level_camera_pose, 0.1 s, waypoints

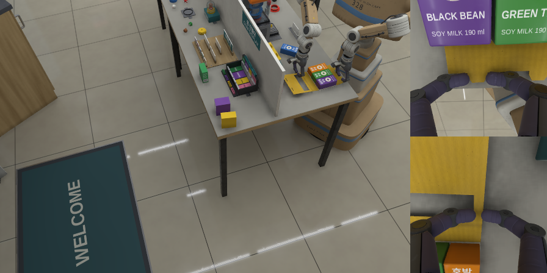R 452 1573 1556, -4 100 -1, -30 0 95, 6, tips 0 -12 130, 0 11 131. L 693 1578 1516, 0 100 0, -30 0 95, 20, tips 0 17 130, 0 -19 130. Base. Camera 2342, -4 81 58, 100 5 0
R613893639496600499470500595006t500500500i500500500 L673894629500600500470500595020t500500500i500500500 B500500500

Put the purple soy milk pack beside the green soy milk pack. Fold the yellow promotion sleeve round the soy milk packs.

R615889640488599496470500595000t500504497i500491495 L672891629500600500469500595005t500496498i500505497
